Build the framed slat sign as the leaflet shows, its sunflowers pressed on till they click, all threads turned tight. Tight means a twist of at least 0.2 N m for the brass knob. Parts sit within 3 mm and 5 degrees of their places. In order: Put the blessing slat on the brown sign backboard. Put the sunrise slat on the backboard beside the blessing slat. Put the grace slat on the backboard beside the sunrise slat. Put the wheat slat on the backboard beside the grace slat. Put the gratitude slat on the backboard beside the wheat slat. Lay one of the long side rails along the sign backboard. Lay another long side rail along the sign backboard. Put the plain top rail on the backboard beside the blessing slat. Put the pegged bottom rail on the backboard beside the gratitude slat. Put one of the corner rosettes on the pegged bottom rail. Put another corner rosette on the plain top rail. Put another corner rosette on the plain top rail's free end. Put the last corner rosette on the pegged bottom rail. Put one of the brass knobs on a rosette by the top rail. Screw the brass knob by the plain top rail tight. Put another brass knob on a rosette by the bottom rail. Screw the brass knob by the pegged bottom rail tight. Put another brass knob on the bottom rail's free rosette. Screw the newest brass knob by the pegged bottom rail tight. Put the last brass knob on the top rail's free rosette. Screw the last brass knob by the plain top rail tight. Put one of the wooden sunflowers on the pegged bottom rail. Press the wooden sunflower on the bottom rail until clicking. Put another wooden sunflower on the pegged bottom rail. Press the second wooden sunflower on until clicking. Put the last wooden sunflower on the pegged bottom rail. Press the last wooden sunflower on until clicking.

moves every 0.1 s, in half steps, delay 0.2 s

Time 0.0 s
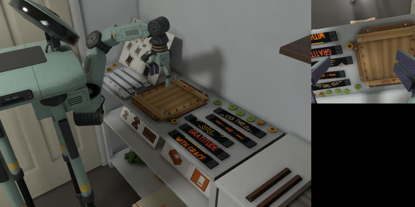C533 R498659542500600500456500590120e426629586

hold
B503497503
B510490512
B520480523
B529472533
B533467537
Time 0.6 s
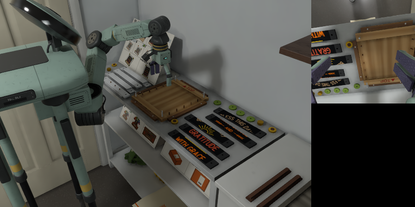C533 R501658544501600500453500588120e428629586

B533467538
B529471533
B522479525
B511489513
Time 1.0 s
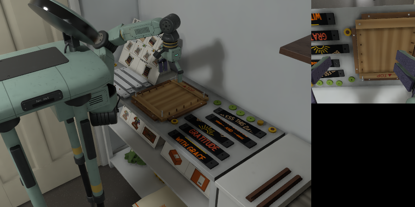C533 R512659552500600500444500583120e435629586

hold
hold
hold
hold
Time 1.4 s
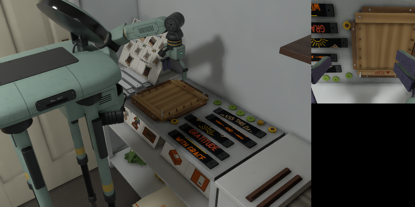C533 R514658554500600500442500582120e436629586

hold
R520510492500488500460
R542520483500474500460e540496498
R555528476500466500460e557502502
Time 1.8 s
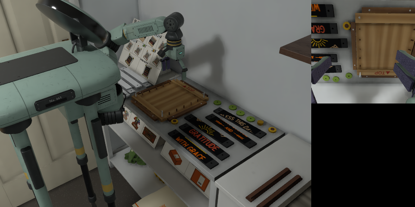C533 R515659553500600500440500580119e437629586

R559530475500462500460e565512505
R562530475500460500460e568514502
R562530475501462499460e571520502
R562530475501462499465e568520499
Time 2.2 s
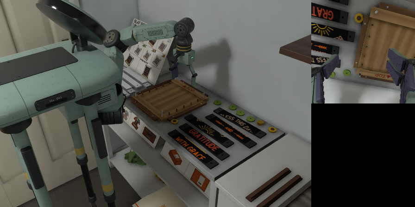C533 R527665548499600500422500562087e450630586

R559528475500462497500e560512493
R559528475499462499500e562518494
R560530474499462499500e563518491
R563532474500460500500e560510485
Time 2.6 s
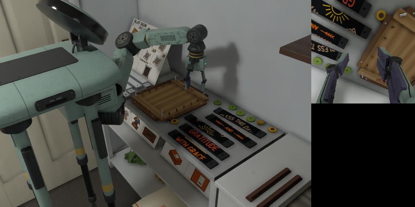C533 R540671544500600500408500538052e464633586

R560530476501462499500e552500479
R559528475501462499500e557516482
R559528475500462497500e559524483
R562530475500462497500e557518479
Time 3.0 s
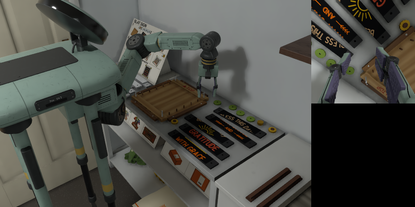C533 R553677539499600500401499511052e476636582

R562530475501462499500e549504473
R560530474500462500500
R562530475500462497500
R560530476500462497500
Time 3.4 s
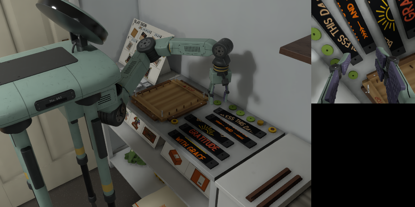C533 R565684533499600500401499484052e488638577

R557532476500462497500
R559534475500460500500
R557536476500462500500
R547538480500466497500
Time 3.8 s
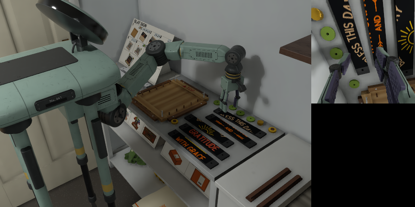C533 R578690529499600500410499457052e499640570

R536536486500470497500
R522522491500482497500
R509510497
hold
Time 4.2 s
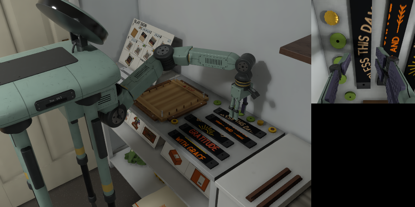C533 R586697526499600500420500439052e505643565

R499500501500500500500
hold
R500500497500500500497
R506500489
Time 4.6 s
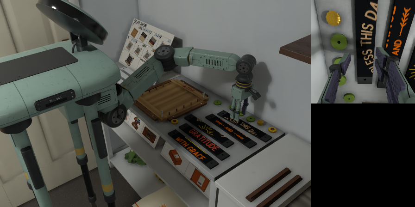C533 R586698526500600500421500439052e505643565

R511498479
R512500475
R512500478
R506500486
